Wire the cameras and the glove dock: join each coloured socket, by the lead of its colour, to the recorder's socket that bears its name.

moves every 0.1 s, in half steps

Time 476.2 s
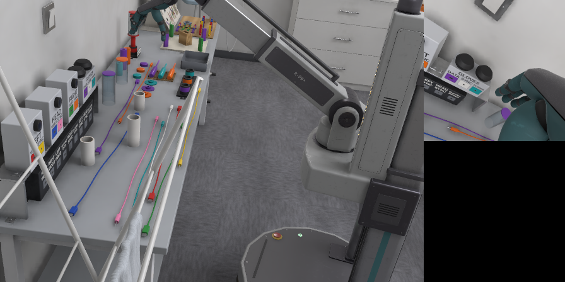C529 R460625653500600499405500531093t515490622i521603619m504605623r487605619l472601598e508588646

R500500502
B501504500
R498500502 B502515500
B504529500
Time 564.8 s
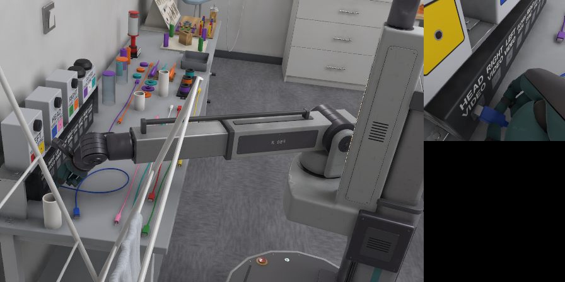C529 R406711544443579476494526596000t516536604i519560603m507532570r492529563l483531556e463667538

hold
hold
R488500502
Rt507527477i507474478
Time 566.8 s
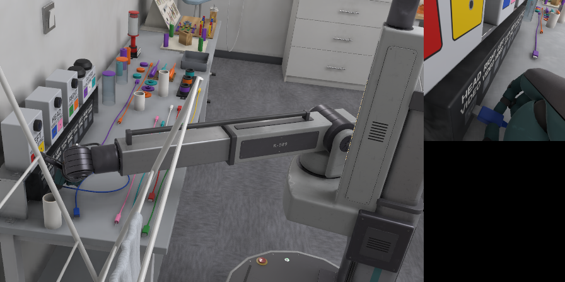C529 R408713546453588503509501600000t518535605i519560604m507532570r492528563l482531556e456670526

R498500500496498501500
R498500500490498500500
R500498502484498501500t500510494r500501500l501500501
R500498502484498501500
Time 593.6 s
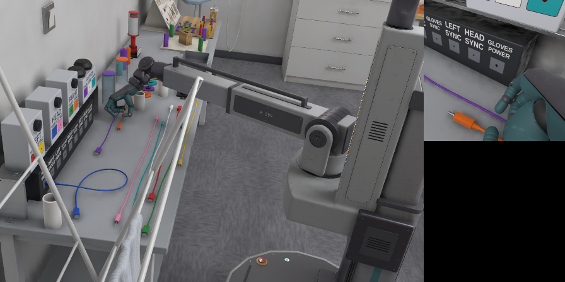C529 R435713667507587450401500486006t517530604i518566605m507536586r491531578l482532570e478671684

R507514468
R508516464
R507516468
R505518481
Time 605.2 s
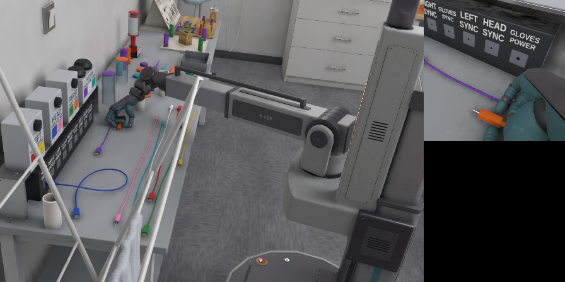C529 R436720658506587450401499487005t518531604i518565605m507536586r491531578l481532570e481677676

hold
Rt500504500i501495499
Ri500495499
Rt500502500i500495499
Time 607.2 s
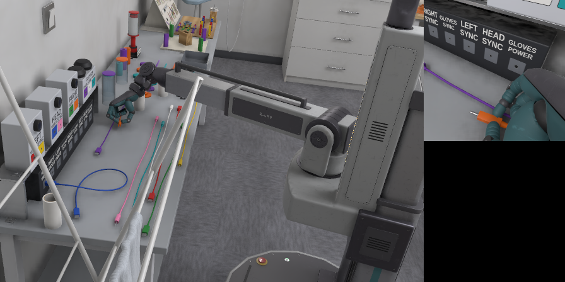C529 R436715658507587450401500487000t517537605i519557604m507532571r492529565l483531556e481673676

Rl501500501
hold
R500498502t502511493i502489493
R500480498i502488492
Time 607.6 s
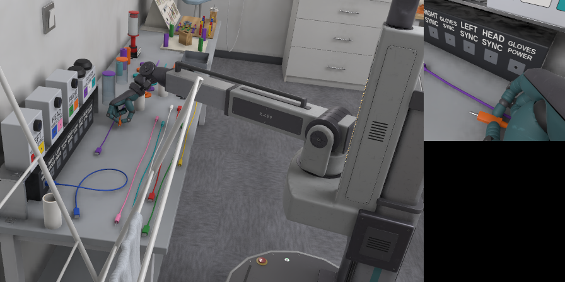C529 R436714658507587450401500487000t517537605i520557604m507533570r492528564l483531556e481672676

R498462490500502500500t502512492
R496458462500510500500
R492464430500516500500
R490468406500520500500
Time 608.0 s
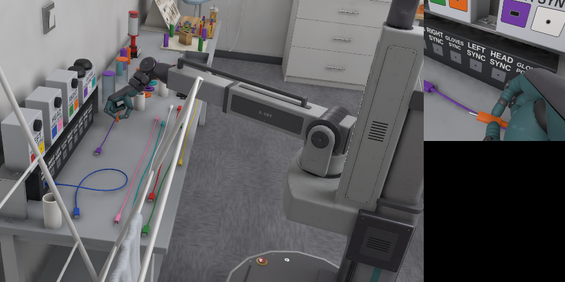C529 R435706648503587450400500495000t517537605i521557604m507533570r492528564l483531556e482665667

R489474396500520502500t503515490i502486490
R490478394500516502500t503516489i502484488
R492482392500510500500t503518487i503483487
R492486390498506500500t503520485i504481485
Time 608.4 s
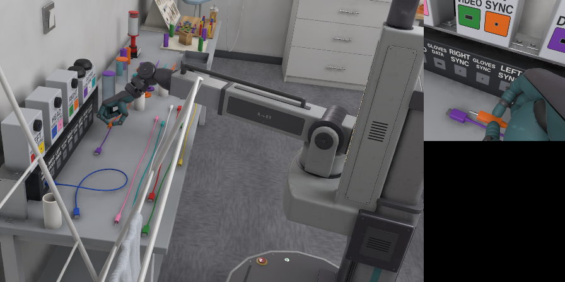C529 R433701624497587450400500506000t517537604i519556604m507533570r492528564l483531556e485661644

R492490392
R492490394
R492490392500502500500
R492490392
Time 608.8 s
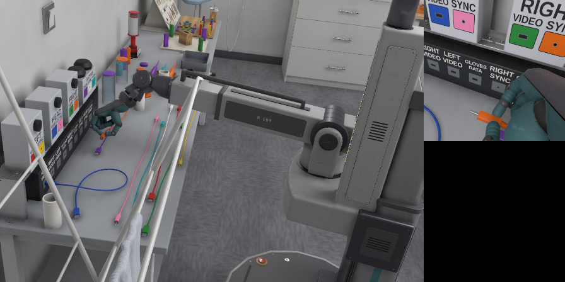C529 R431700604497587450400500507000t517537604i519556604m507533570r492528564l483531556e485660623

R492488392
R494488392
R496490393498502500500
R507492393498504500500
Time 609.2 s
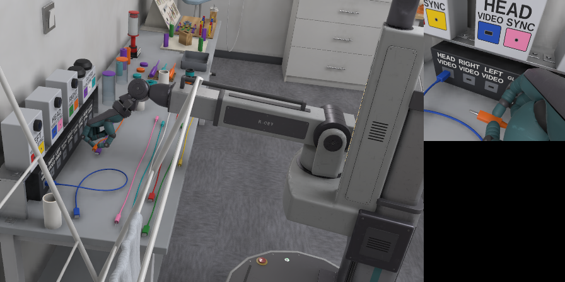C529 R430697577496587450400500509000t517537604i519556604m507533570r492528564l483531556e485658603

R519492395
R538494400500504500500
R551498404500504500500
R560498409498504500500
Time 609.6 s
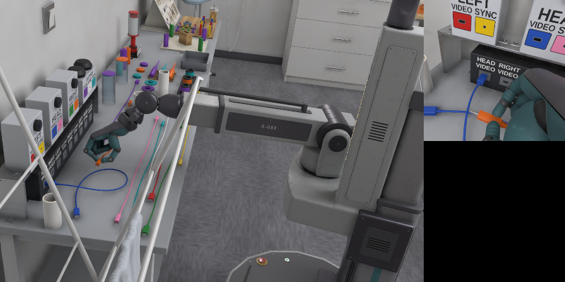C529 R439697556494587451401500512000t518537604i519556604m507533570r492528564l483531556e493657584

R562498411498504500500
R562500412500504500500
R562500412500504500500
R562498412498504500500
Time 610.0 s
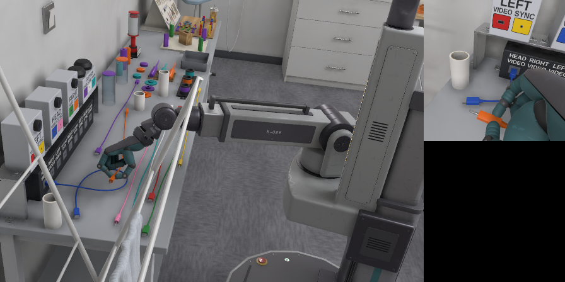C529 R452696536492587451401500515000t518537604i519556604m507533570r492528564l483531556e507657567

R559498419498506500500
R539500455500514500500
R516500501500524500500
R497500541500532498500
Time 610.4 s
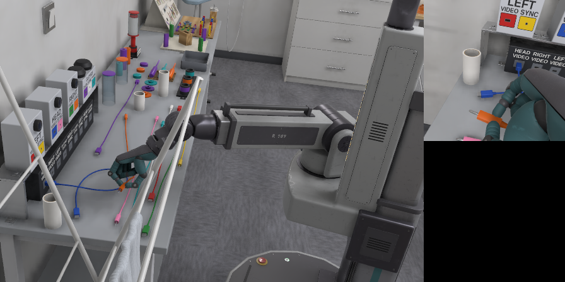C529 R459696530485587452404499528000t518537604i519556604m507533570r492528564l483531556e517657557

R483500566500536498500t502516489i503484488
R476500575500538500500t502513492i503487492
R474500577500538500500t502515490i503486490
R474500577500538500500t503517488i504484488
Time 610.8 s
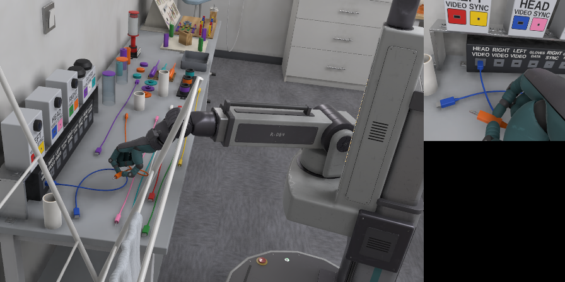C529 R454696545473586457415500553000t517537605i519557604m507533570r492528564l483531556e517657561

R474500577500540500500t503519487i504482486
R474500577502540500500t503520485i505481484
R476502575502540500500i505481485
R474502575500540500500
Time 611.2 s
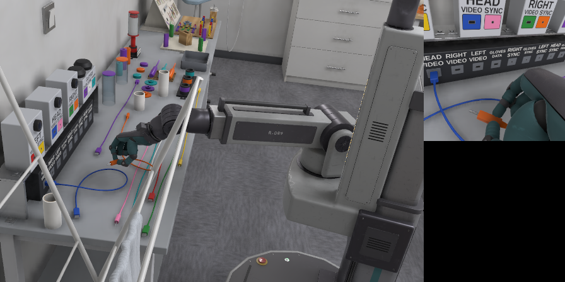C529 R449696559463586465431500573000t518537604i519556604m507533570r492528564l483531556e513657564

R474502575502538500500
R471502572502538500500
R471504570502540500500
R468506566502540498500
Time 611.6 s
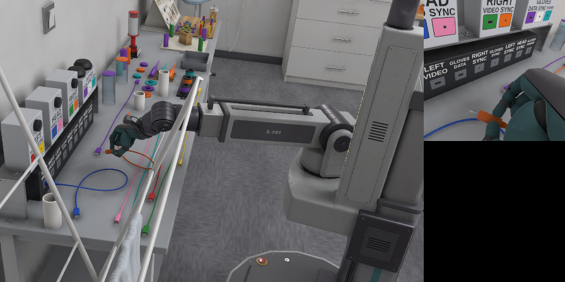C529 R443697576454587479458500591000t518537604i519556604m507533570r492528564l483531556e506657568

R468508564500538498500
R466508562500538498500
R466508561502540498500
R465508559502540498500
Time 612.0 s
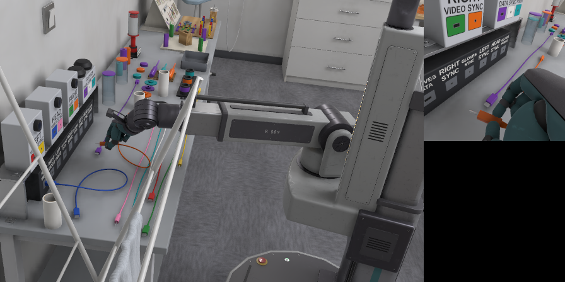C529 R436698589452587492485500599000t518537604i519556604m507533570r492528564l483531556e494658570

R463512559502538498500
R456520552502530500500t502519487i504483486
R450528541500524500500t502516490i503485489
R448534527500514500500t502515490
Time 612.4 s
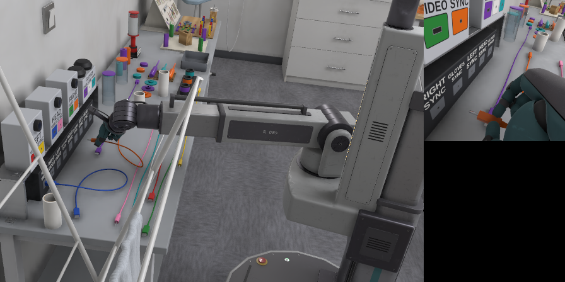C529 R426703599452587503506500600000t517537605i520556604m507533570r492528564l483531556e479661573

R448540515500506500500t502510493i502489493r500500498
R453538508t502511493
R460532505t502513492i502487491r500500499
R478518504t502514491i503486490
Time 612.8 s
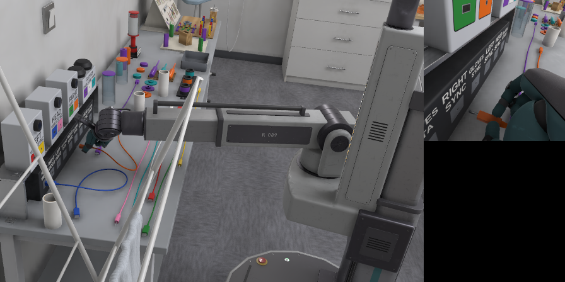C529 R417711601452588504508500600000t518537605i520556604m507533570r492528564l483531556e468668574

hold
R500500502500500500500i503486490
hold
hold
hold
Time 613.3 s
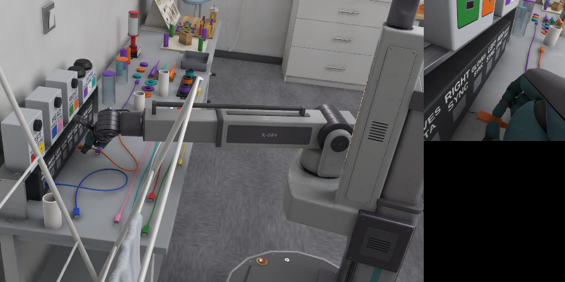C529 R417711601452588504508500600000t518537605i519556604m507533570r492528564l483531556e467669574

R500498502
R501498504
hold
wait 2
R492500499500496500500
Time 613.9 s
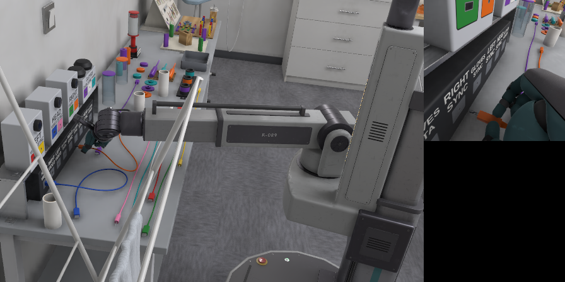C529 R417711601452588504507500600000t518537605i519556604m507533570r492528564l483531556e467669574

R484500501500494500500
R482500501
R488500502
R490500502
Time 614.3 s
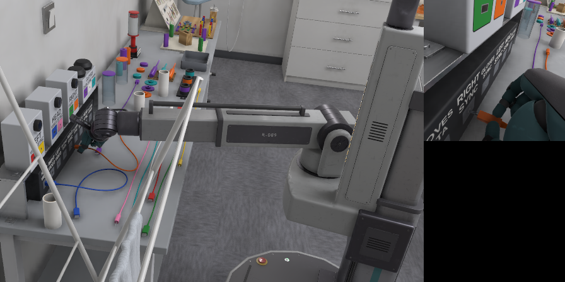C529 R413711601452588503505500600000t518537605i519556604m507533570r492528564l483531556e465669574

R490500504
hold
hold
Rt502516489i504485488
hold
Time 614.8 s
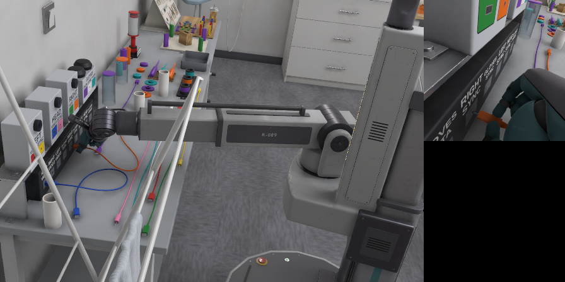C529 R413711601452588503505500600000t518537605i519556604m507533570r492528564l483531556e464669574

R498500502
R496500503500498500500i504485489
R492500503500496500500t502514491i503486491
R488500504t502516490i503485489
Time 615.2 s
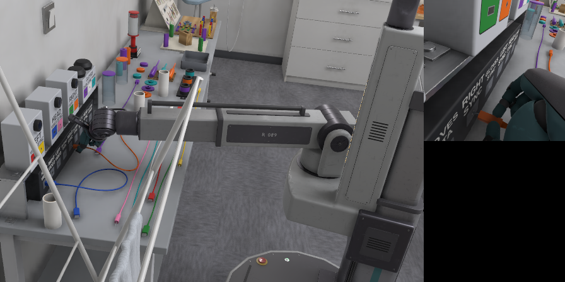C529 R412711601452587502503500600000t517537604i519556604m507533570r492528564l483531556e464669575

R486500502t503518488i504483487
Rt503520486i504482485
Ri504481484
hold
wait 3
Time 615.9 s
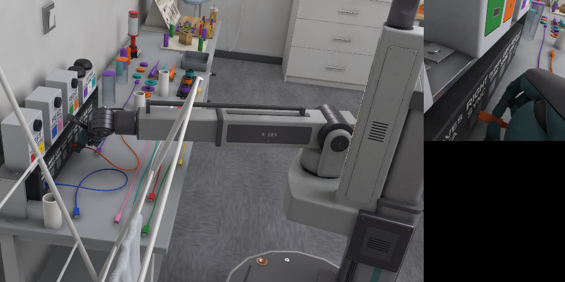C529 R411711601452587502504500600000t517537604i519556604m507533570r492528564l483531556e462669575

R490502502
R486502502t505527477i506476476l500500502
R482502501t506529475i507474473
R480502501l500500501
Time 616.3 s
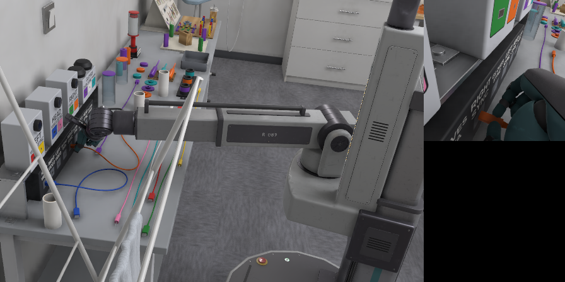C529 R410711601451587502504500600000t516537604i519557604m507533570r492528564l483531556e461669575

R484502501
Rt506529474
hold
hold
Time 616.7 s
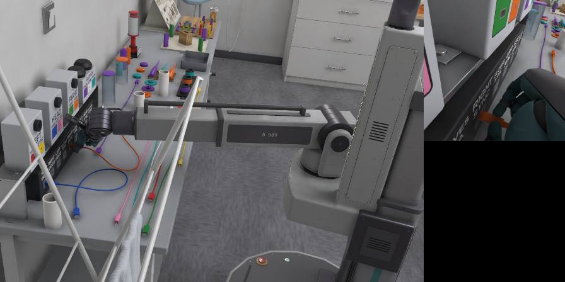C529 R409711601451587502504500600000t516538604i519557604m507533570r492528564l483531556e461669575

hold
hold
R492500503t504516489i504484488
R498500502t501500500i500499500r500500501
R500500502t500499500i500501500r500499500
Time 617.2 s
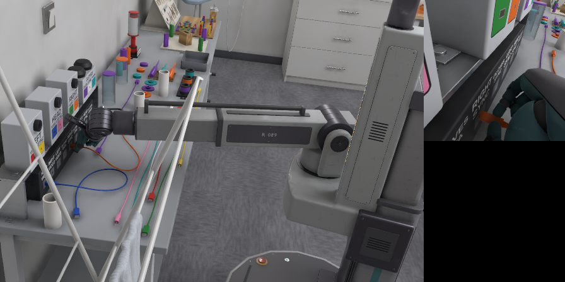C529 R410711601451587502504500600000t516537605i519558604m507533570r492528564l483531556e461669575

R502498502i500501500r500500499
R511486502t500499499i500501500r500500499
R522472500t500499499i500501500
R532460499t499495501i499505501m500500501r500500501l500500501
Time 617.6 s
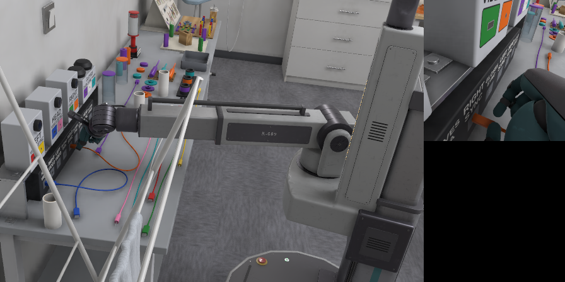C529 R413707601451587502503500600000t516536604i519560604m507533570r492528564l483531556e464666575

R540454497t501494501i499506501m500500503r500500504l500500502
R550452498m500502511r499502509l500500508
R562454496t502498499m500501507r499502507l500501510
R576456495m499503511r499502508l499501507
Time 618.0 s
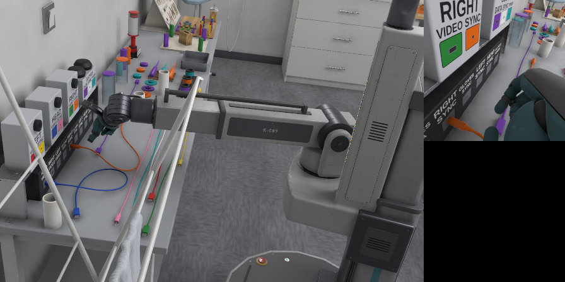C529 R425697600451587502503500600004t517530604i518565605m507534578r492530573l483531564e474658574

R586456494r500501503
R588458495m499502507r500501503l500501502
R584462496r500501503l500501505
R568470497
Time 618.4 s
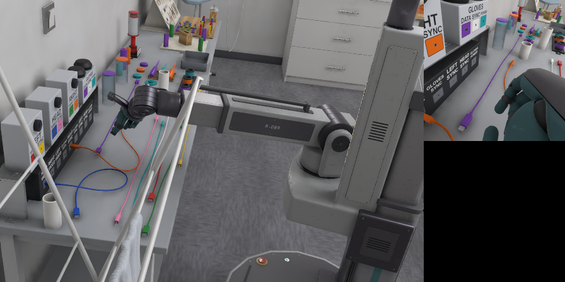C529 R441689598451587502503500600005t518530604i518566605m506536585r492531577l482532568e493651573

R548480498m500501501
R524488500
hold
hold
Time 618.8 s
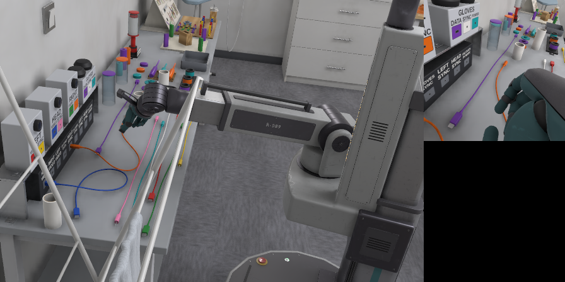C529 R448686597451587502503500600006t518530604i518566605m506536586r491531579l482533570e499648572

hold
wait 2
R498498502
R498490502e500490500
R501480504e500480502
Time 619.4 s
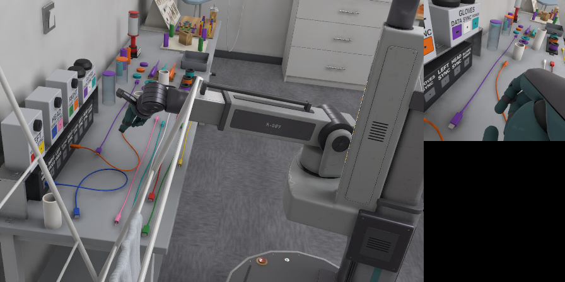C529 R448685597452587502503500600006t518530604i518566605m506536586r491531579l482533570e499647572

R501470504e502468502
R498460502e500460500
R498454502e498456498
R500452502e500454500
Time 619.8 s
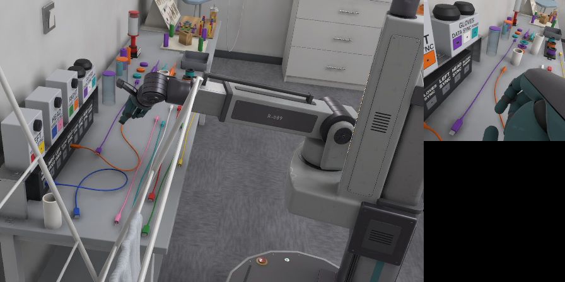C529 R448677598452587502503500600006t518530604i518566605m506536586r491531579l482533570e499639572

R500456502e502456500
R498462502e500462500
R498468502e500466500
R498464502e500462502
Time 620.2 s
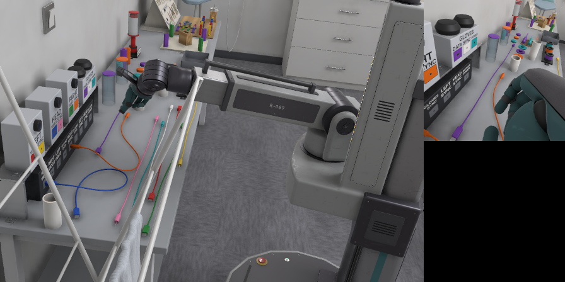C529 R448668598452588502503500600006t518530604i518566605m506536586r491531579l482533570e499631572

R500460502e502458500
R500454502e502454500
R498460502e502458500
R499460504e500460502
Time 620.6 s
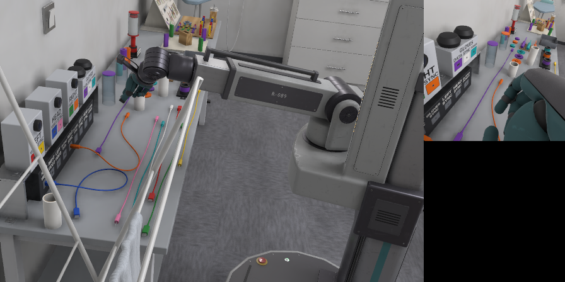C529 R448660597452587502503500600006t518530604i518566605m506536586r491531579l482533570e499622572

R499464504e500464500
R500466502e502464500
R500460502e500460502
R498456502e500456500
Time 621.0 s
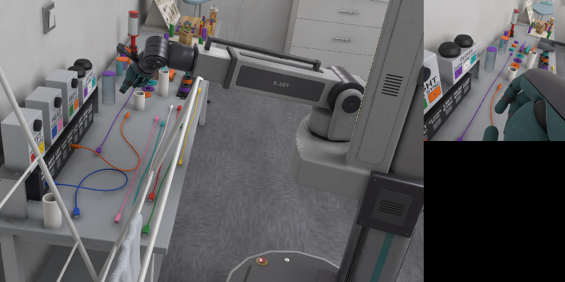C529 R448652597452587502503500600006t518530604i518566605m506536586r491531579l482533570e499614572

R498462502e500460500
R498462502e500460502
R501458504e502458502
R501462504e502462502
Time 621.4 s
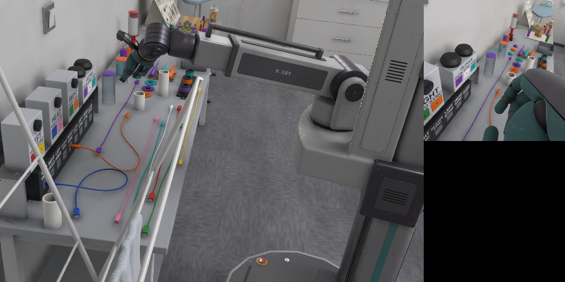C529 R448643597452587502503500600006t518530604i518566605m506536586r491531579l482533570e499605572

R498466502e500466500
R498470502e500468500
R498472502e502468500
R501476504e502474500
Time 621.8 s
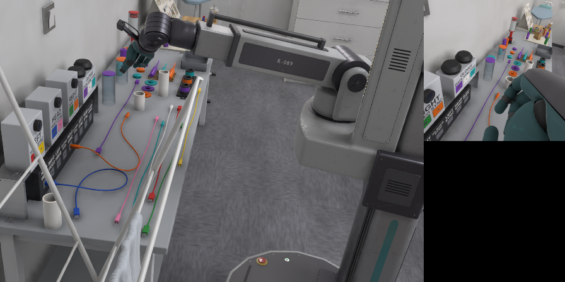C529 R448636597452587502503500600006t518530604i518566605m506536586r491531579l482533570e499598572

R501484504
hold
R498498502
hold
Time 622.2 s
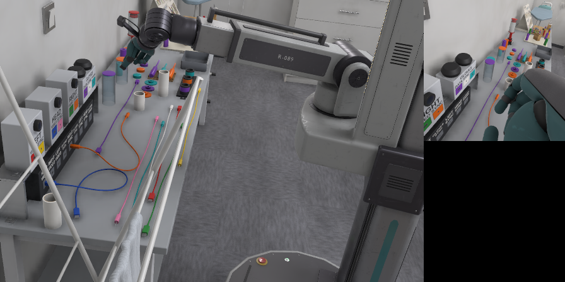C529 R448634598452587502503500600006t518530604i518566605m506536586r491531579l482533570e499596572

hold
R497506507500492500500t500499500i500501500
R495512509500484500500t500498500i500502500
R492520513498474500500
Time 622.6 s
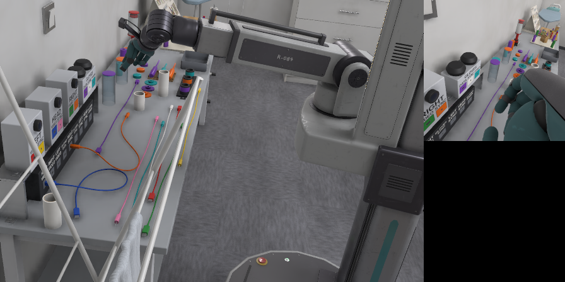C529 R447636598452588498495500600008t518529604i518567605m506536586r491531579l482533570e500597574

R490526516498466500500
R489528518498464500500
R489528518500464500500
R489530518500462500500
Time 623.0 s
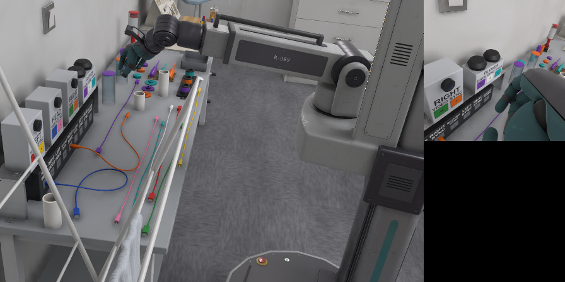C529 R445641600454588487472500596009t518528604i518567605m506537586r491531579l482533570e504602583

R489530518498462500500
R489528518498462502500
R489528516500462502500
R489528516500464500500
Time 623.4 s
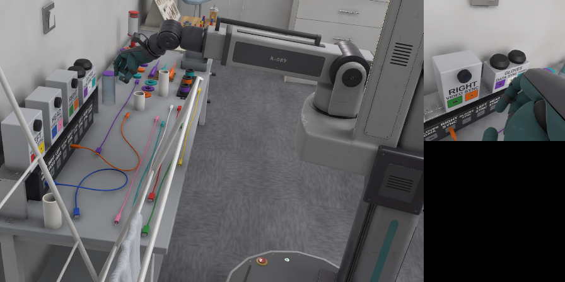C529 R443648603460587473444500583009t518528604i518567605m506537586r491531579l482533570e506607593

R487530518498464500500
R487530518498462500500
R489530516500462500500
R489530516500464500500
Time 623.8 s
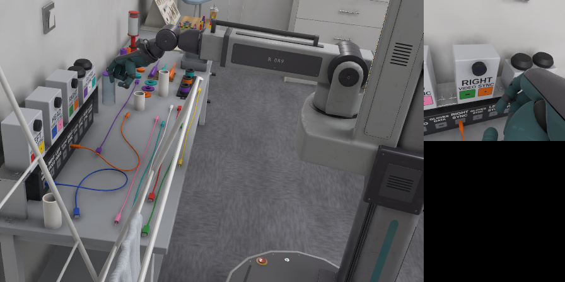C529 R440655606469587462423500564009t518528604i518567605m506537586r491531579l482533570e505613604

R487528516498464500500
R487530516498462500500
R487530516500462500500
R487530516500462500500
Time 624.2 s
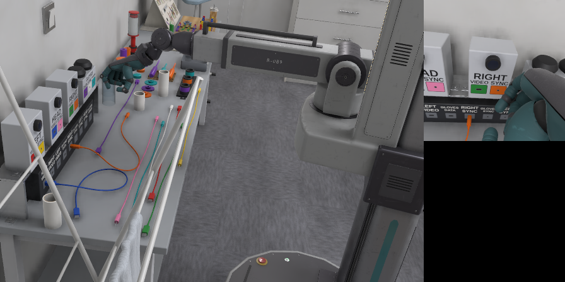C529 R438660609478587456410500544009t518528604i518567605m506537586r491531579l482533570e500618615

R486530514500462500500
R486528514498462500500
R486528514498462500500
R487532516500464500500
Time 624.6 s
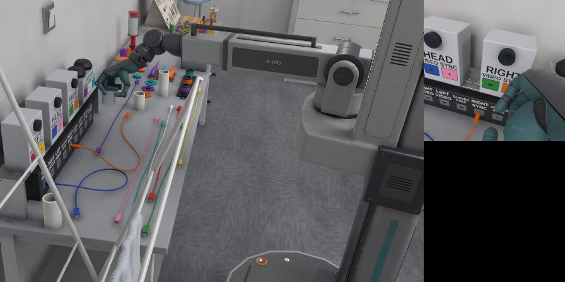C529 R436666611491587451402500518009t518528604i518567605m506537586r491531579l482533570e492623626

R487540516500464500500
R483556519500468500500
R479574520500474500500
R477582522500484500500
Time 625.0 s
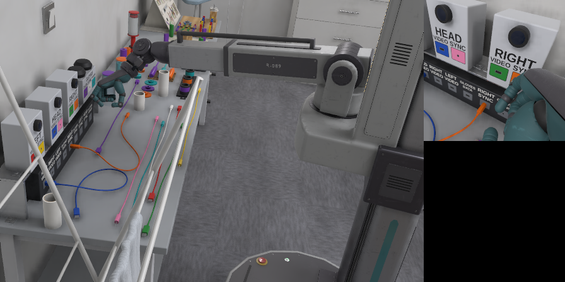C529 R432680615504587450400500493009t518528604i518567605m506537586r491531579l482533570e482633636

R479584522500492500500
R481586519
R481586517
R481584517
